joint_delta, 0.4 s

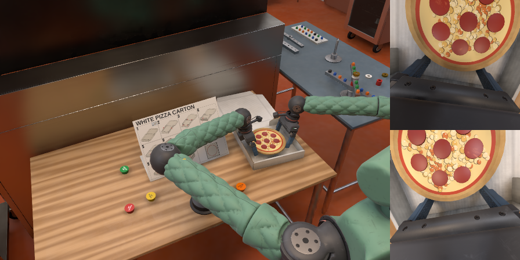R joints 88 35 -97 95 96 -69 -35, 821 -59 844, -2 27 -96, 100 5 0, 110. L joints 95 40 -107 98 100 -63 -32, 815 114 843, 1 -27 -96, -100 -5 0, 110. Torso joints 590. Base. Camera -331 587 2023, 75 -12 -65, -22 -97 -6

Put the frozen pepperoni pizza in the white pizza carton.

R503495491499485488509499 L504492490497487485510500 B500500500
